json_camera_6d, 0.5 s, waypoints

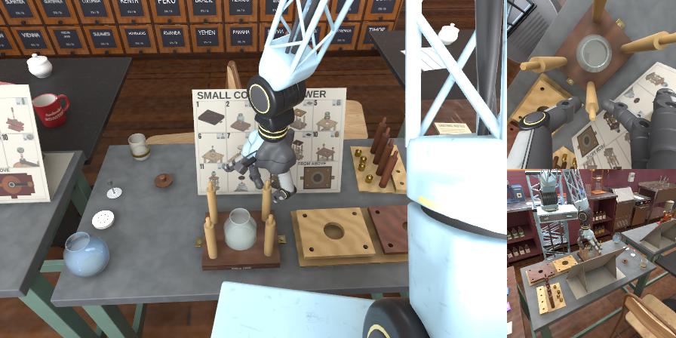R 34 48 820, -3 69 73, -67 -55 50, 33, tips 0 -29 176, 30 115 166, 0 27 178, -30 123 159. Camera 765, 1 -70 -71
{"arm": {"position": [0.034, 0.048, 0.820], "rotation": [-0.742, 0.472, -0.475, -0.670, -0.551, 0.498], "gripper": 0.033, "thumb": [0.000, -0.029, 0.176], "index": [0.030, 0.115, 0.166], "middle": [0.000, 0.027, 0.178], "ring": [-0.030, 0.123, 0.159]}}

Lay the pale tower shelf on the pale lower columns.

{"arm": {"position": [0.035, 0.000, 0.772], "rotation": [-0.743, 0.472, -0.475, -0.670, -0.532, 0.518], "gripper": 0.033, "thumb": [0.000, -0.030, 0.175], "index": [0.030, 0.124, 0.157], "middle": [0.000, 0.028, 0.178], "ring": [-0.030, 0.124, 0.157]}}
